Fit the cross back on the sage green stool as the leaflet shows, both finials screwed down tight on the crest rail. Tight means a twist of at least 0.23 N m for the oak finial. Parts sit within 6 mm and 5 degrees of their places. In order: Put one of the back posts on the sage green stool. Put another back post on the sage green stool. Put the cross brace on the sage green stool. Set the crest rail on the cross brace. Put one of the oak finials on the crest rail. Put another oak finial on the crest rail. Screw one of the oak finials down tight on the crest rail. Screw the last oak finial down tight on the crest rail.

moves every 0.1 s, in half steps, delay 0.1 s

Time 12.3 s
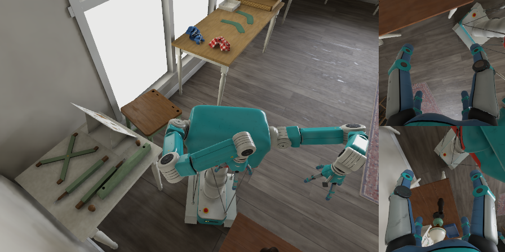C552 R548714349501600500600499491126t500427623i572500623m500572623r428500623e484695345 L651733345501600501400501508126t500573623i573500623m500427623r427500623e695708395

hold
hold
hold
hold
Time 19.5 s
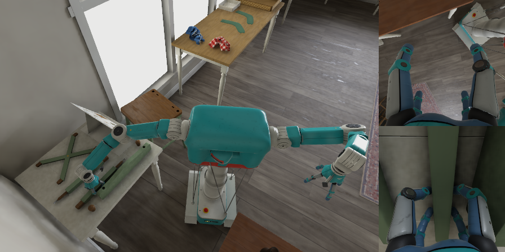C552 R355826377500600499521499402049t500469623i532500623m500531624r468500623e405750425 L652733346500600501400500508126t500573623i573500623m500427623r427500623e695708395

Rt500505500i495500500m500500499r505500500
Rt500505498i492500498m500491497r507500498
Rt500516493i476500490m500474489r524500490
Rt500526486i463500478m500461478r536500479
R500492500t500529484i460500474m500459474r539500475
R500472500i461500475
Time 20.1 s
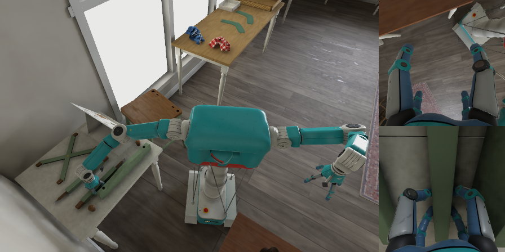C552 R355826377500600499521500402041t500473622i528500622m500528623r472500622e405750425 L652733346500600501400500508126t500573623i573500623m500427623r427500623e695708395

R500448500t500527485
R503424500
R505410503499504498500
R517406505499508493500e494426518
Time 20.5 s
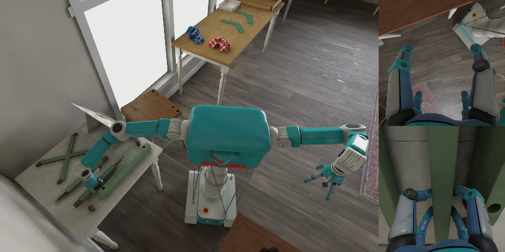C552 R355814377499600499521499402041t500473622i528500622m500528623r472500622e404740429 L652733346500600501400500508126t500573623i573500623m500427623r427500623e695708395

R535406505497514484500e501428520 Le501502502
R559408506496524473500e507446533
R578410507494534464500e508468545
R588418501493538459500e507484543
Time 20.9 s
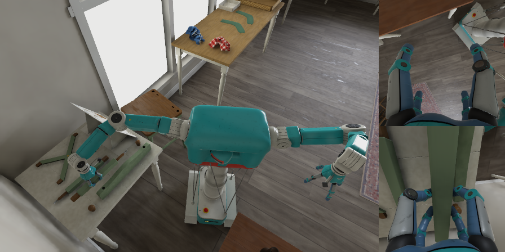C552 R366795377514599495506494400041t500473622i528500622m500528623r472500622e405728436 L652733346500600501400500508126t500573623i573500623m500427623r427500623e695708395

R591424491493538459500e507500541
R594432473493540457500
R594440454492540455500
R594446441490540456500
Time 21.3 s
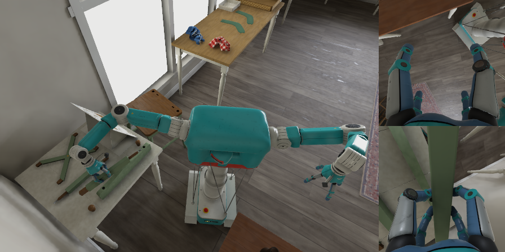C552 R387779372540590481474491404041t500473622i528500622m500528623r472500622e406729443 L652733346500600501400500508126t500573623i573500623m500427623r427500623e695708395

R592450436492540458500e501512507
R591448428493540457500e501508504
R589444425492540458500e499514498
R583438425492540458500e500512500
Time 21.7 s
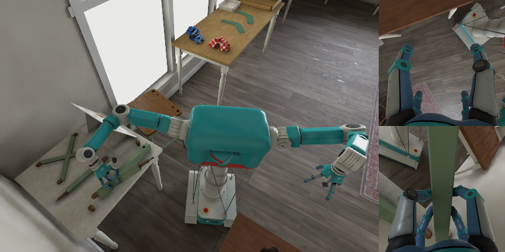C552 R408768357557572461445498416041t500473622i528500622m500528623r472500622e406731444 L652733346500600501400500508126t500573623i573500623m500427623r427500623e695708395

R580432427490538459500e500508500
R575420434491536461500e500504500
R567406443491536461500e500498497
R559396449491534464500e499500496
